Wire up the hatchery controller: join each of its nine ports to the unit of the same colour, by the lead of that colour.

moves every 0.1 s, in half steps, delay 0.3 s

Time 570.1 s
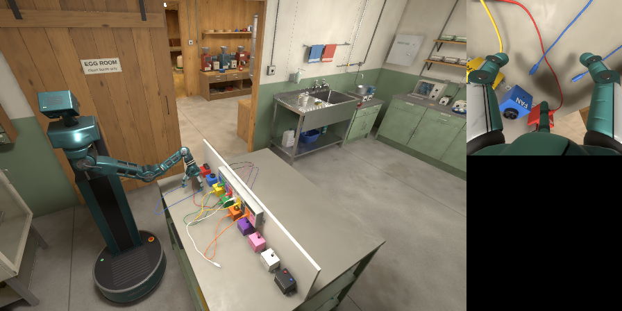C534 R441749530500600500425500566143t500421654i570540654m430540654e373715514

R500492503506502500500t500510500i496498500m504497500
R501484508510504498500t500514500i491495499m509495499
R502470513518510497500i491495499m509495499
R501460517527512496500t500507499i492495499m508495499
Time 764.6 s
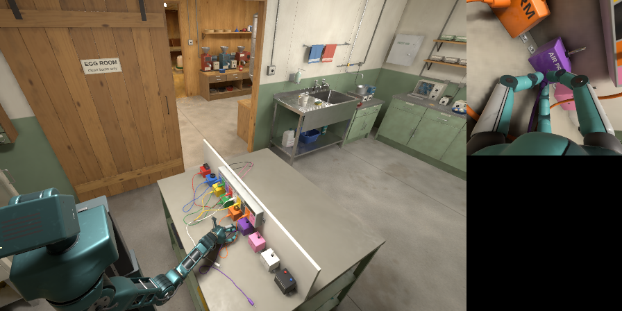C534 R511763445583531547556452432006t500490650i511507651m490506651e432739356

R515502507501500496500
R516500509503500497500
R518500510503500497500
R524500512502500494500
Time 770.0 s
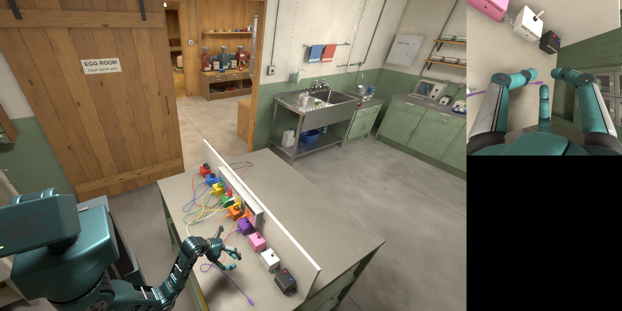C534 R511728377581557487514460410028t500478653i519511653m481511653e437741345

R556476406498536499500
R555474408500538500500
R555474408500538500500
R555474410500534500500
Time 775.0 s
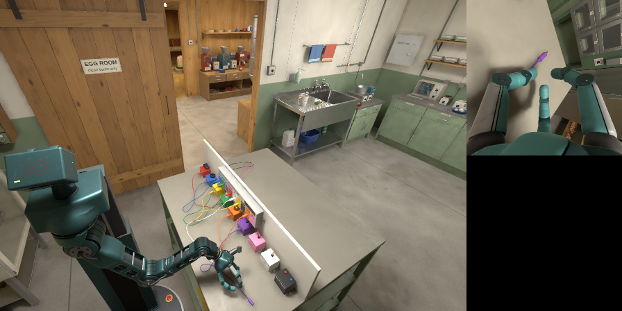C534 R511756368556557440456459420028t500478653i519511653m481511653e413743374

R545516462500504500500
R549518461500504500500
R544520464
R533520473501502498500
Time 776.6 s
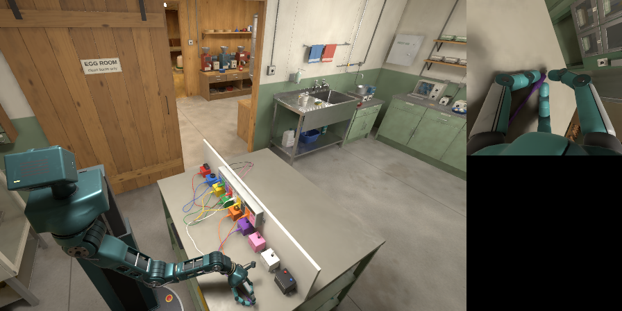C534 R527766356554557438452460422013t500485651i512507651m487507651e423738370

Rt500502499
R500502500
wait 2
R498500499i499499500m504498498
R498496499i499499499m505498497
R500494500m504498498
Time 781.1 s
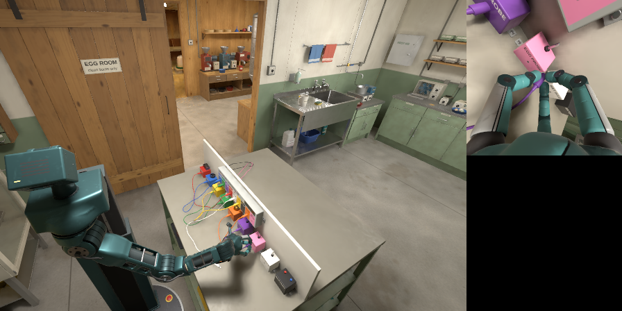C534 R526746413572557540567459438010t500485652i509505650m487507652e435728371

R533506517
R531508516
R525508514
R515508507
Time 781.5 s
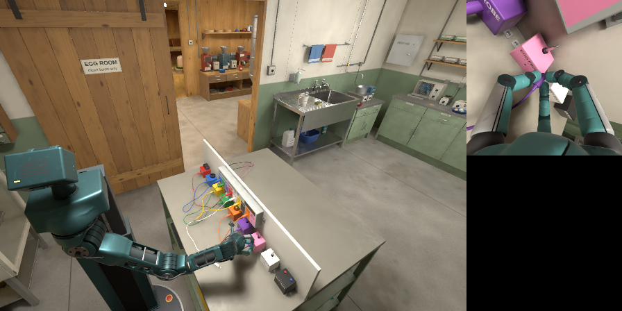C534 R531747415572557540567459438010t500485652i509505650m487507652e438725373

R507508504
R503508500
R500508500
R500508500
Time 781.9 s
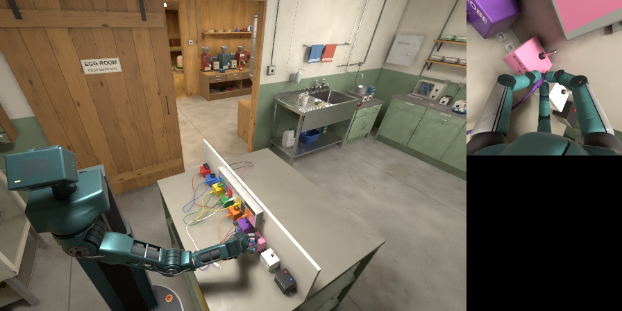C534 R535749417572557540567459438010t500485652i509505650m487507652e441721374

R500508500
hold
hold
R500504500
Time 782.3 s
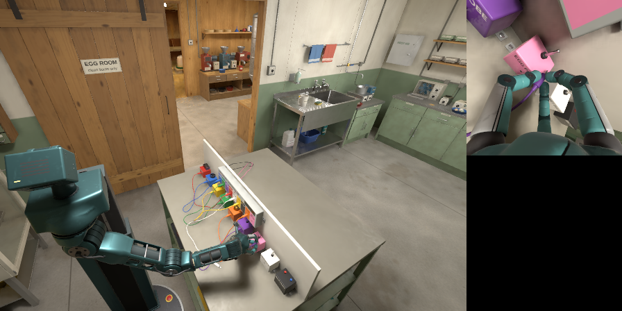C534 R535751418572557540567459438010t500485652i509505650m487507652e441722374

Rm503499499
R497508497t500501500m501500500
R494510495t500499500m499500500
R491514495t500498500i501501500m499501500
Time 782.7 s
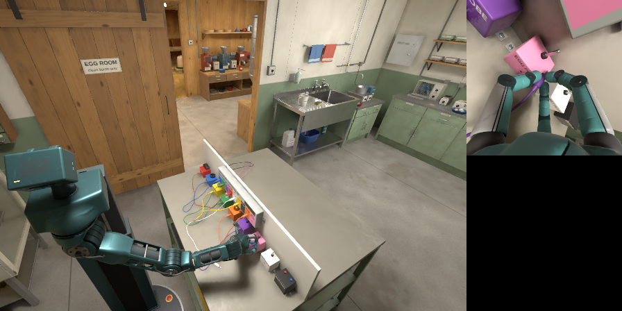C534 R535751418572557540567459438010t500486652i509505650m487507652e441722374

R491516495i502501500
R494512498t500499500
R497508497
Ri498499499m499500500
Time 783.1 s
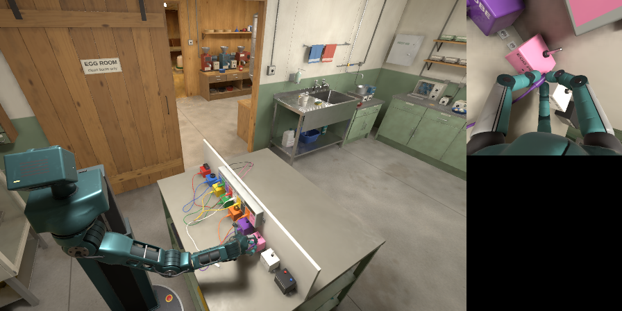C534 R534752417572557540567458438014t500484652i512507651m486508652e440723373

hold
Ri496498498
hold
Ri495497498
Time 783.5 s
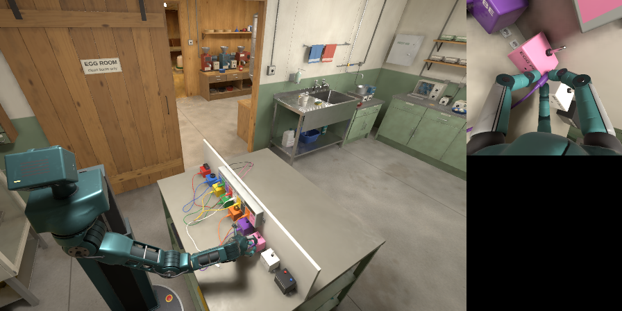C534 R533753417572557540567459438016t500484652i514508651m486508652e439724373

hold
Rt500501501i501501501m502499500
Rt500504501i503502501m504498500
R500500500
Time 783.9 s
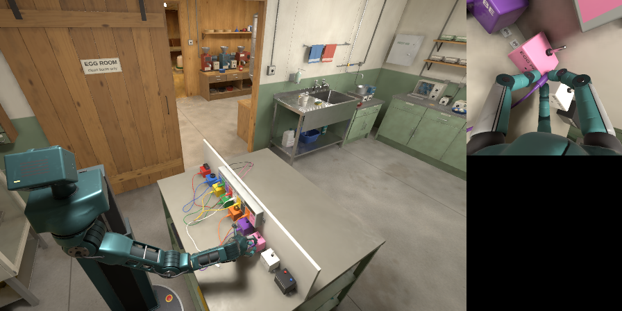C534 R533753417572557540567459438016t500484652i513508651m485508652e439724373

Rt500505500m504498500
Rt500504498i496498498m504498498
R500496500t500509495i489494495m511493493
R498494499i489493495m512493493
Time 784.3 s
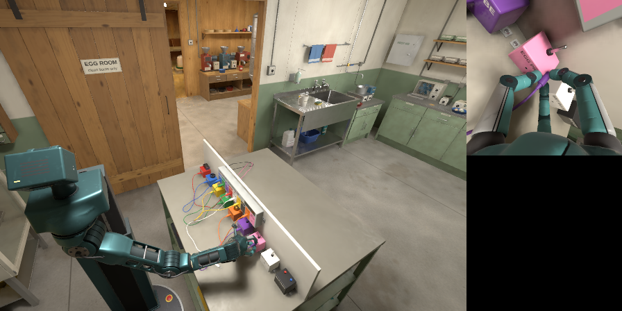C534 R533753417572557540567459438015t500486653i516509652m487507653e439724373

R495492496t500510495i490494495m514492492
R491492495t500510495i490494495m514492491
R482488490
R472488484
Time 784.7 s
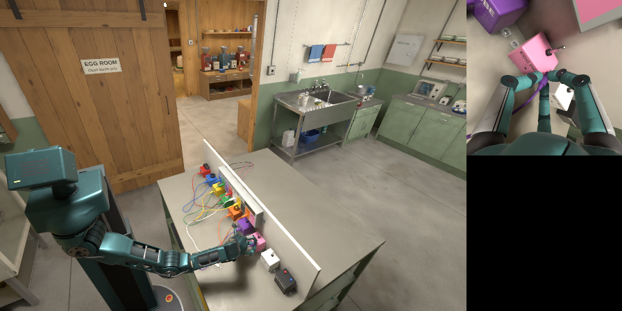C534 R533752416572557540567459438010t500488652i512507651m489507652e439724373

R463492479
R460496479
R474498488
R490500497
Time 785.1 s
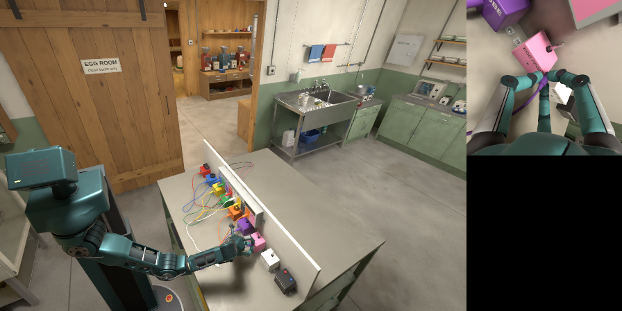C534 R528750413572557539567459438009t500488652i512507651m489506652e435728371

hold
hold
Ri491495495m513491492
Rm513491492
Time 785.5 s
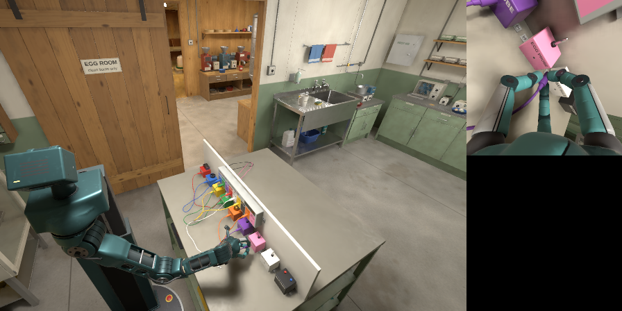C534 R524750412572557540567459438009t500488652i512507651m489506652e432731371

R495494496t499516491i483491490m520487486
R485484493t499522486i476487483m527483478
R475468489i476487483m527482478
R467450493t499521486i476487483m527482478
R465434504501500498500t499521487i476487483m527482478
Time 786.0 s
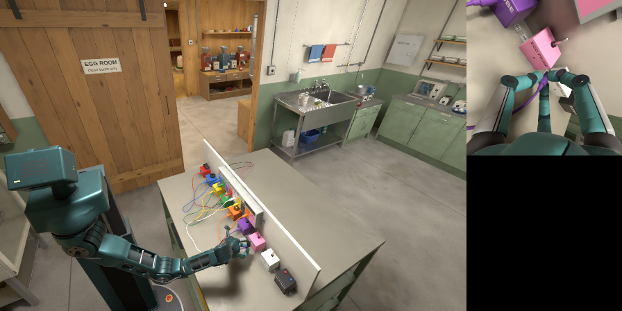C534 R524749411572557540567459438009t500489652i512507651m489506652e432731370

R469420524t499522486i474486481m529481476
R475412539503500497500t499525483i471484477m532479471
R477410549502500494500t499526482i470483475m533479469
R472424560502500494500t499526482i470484475m533479469
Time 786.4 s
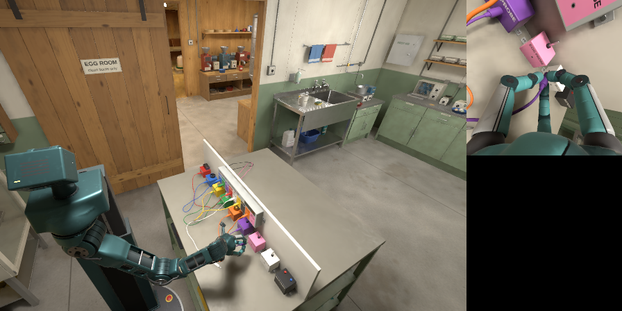C534 R518740410572557540567459438007t500490651i511507650m489506651e431732370

R466446574502500494500t499526482i470484475m533479469
R463468587504500493500t499526482i470484475m533479469
R458486596505498491500t499526482i470484475m533478469
R456498601506498490500t499526483i470484475m533478470
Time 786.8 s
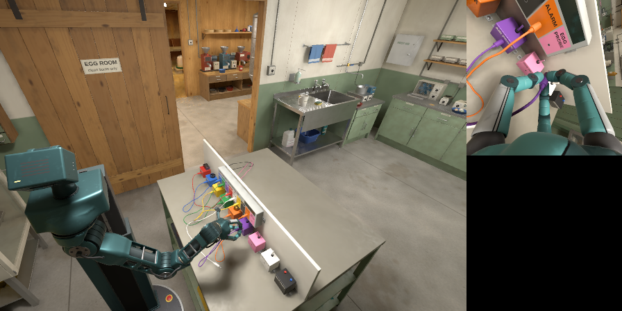C534 R511720422574553540565457437007t500490651i511507650m490506651e434728378

R454500603506500490500t499526483i469484475m533478470
R454502603505500491500t499526482i469484474m533478469
R454500603505500491500t499526482i469484474m533478469
R454502603505500491500t499526482i469484475m533478469
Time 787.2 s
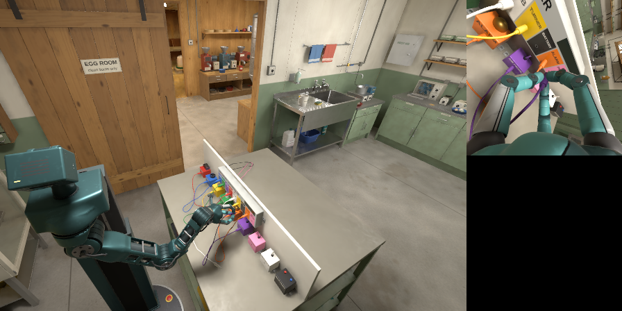C534 R502717442578547542562455436007t500490651i511507650m490506651e426731389

R454504603506498490500t499525482i469484475m533478469
R454506600506498490500t499525482i469484475m533478469
R455510599505500491500t499527481i468483473m534477467
R463518589505500494500t499528480i467483471m536477464
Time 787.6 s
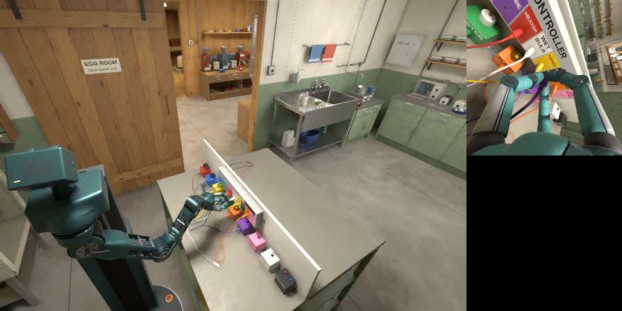C534 R492717465581540544559454434007t500490651i511507650m490506651e418732399

R473530574505498494500t499528480i467483471m536477464
R487540552t499528480i467483471m536477464
R502546531t499528480i467483471m536476464
R511540515501500498500t499528480i467483471m536476464
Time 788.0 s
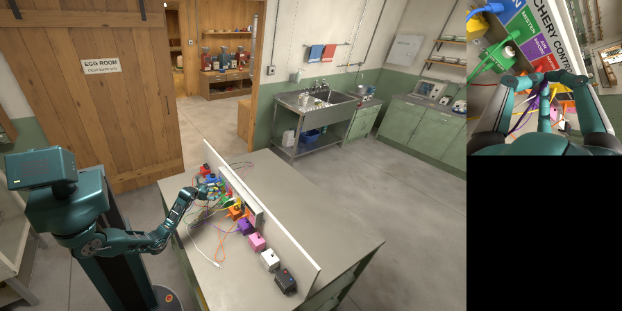C534 R484720485583534545556453432006t500490650i511507650m490506651e411732406

R512530508t499528480i467483471m536476464
R509516505t498528480i467483471m536476463
Rt498527480i467483471m536476463
Rt498527480i467483471m536476463
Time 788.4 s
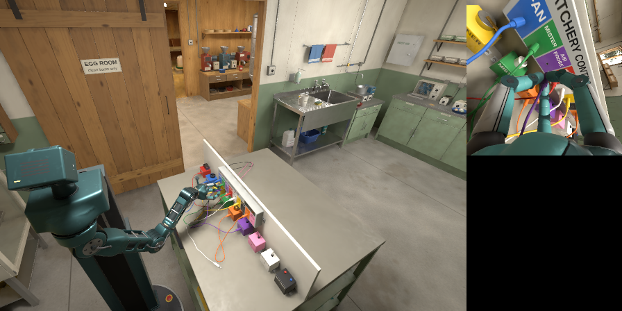C534 R484729491583532546556452432006t500490650i511507650m490506651e410733406

Rt498527480i467483471m536476463
Rt498527480i467483471m536476463
Rt498527481i467483471m536476463
Rt498527481i467483472m536476463
Rt498527481i467483472m536476463
Rt498527481i467484472m536476463
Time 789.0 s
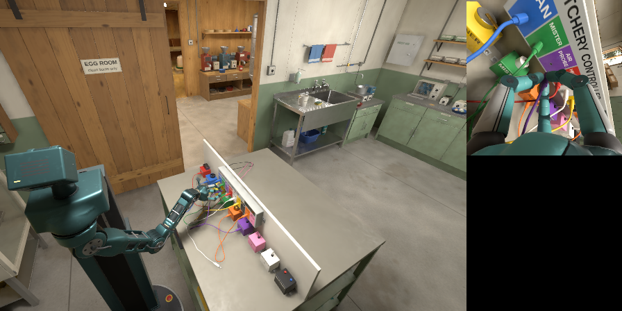C534 R485730491583532546556453432006t500491650i511507650m490506651e410733406

R502500501t498527481i467484472m536476463
R504500501t498527481i467484472m536476463
R509500505500500497500t498527481i467484471m536476462
R513502509501502496500t498527481i467484472m536476462
R515502510503502497500t498527481i467484472m536476462
R513502509503500497500t498527481i467484472m536476463
R513500506t498527481i467484472m536476463
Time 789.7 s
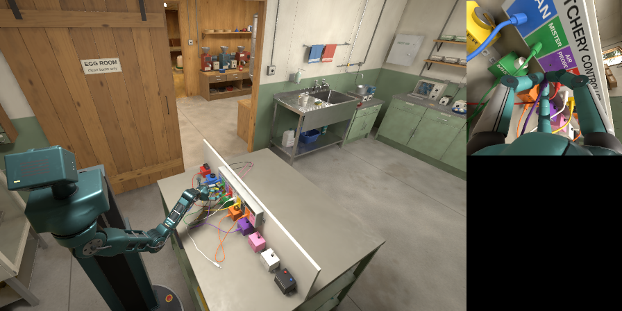C534 R487730492584530546555452431006t500491650i511507650m490506651e411732407

R513500506t500528480i466480469m536479467
R510500506
R509500505
R509500505
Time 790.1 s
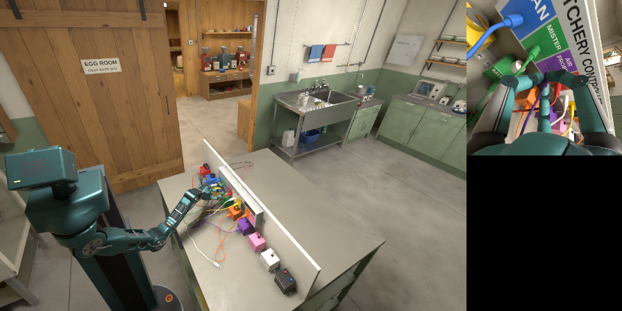C534 R490731494584529546554452431006t500491650i511506650m490506651e412731408

hold
R506500502
hold
hold
